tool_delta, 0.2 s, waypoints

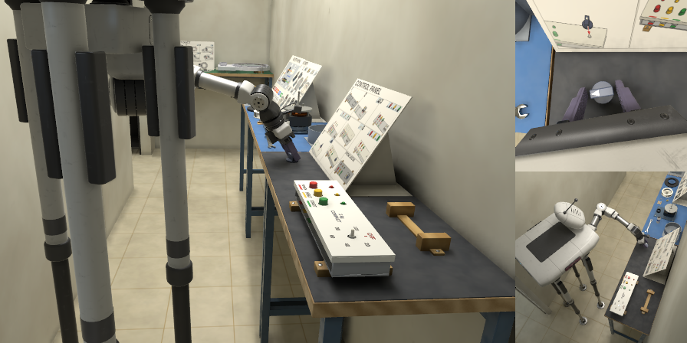R 128 382 1332, 50 85 17, 33 0 -94, 51. Base. Camera 405, 1 32 95, 100 -3 0

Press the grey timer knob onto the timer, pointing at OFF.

R500500500500500500460 B500500500
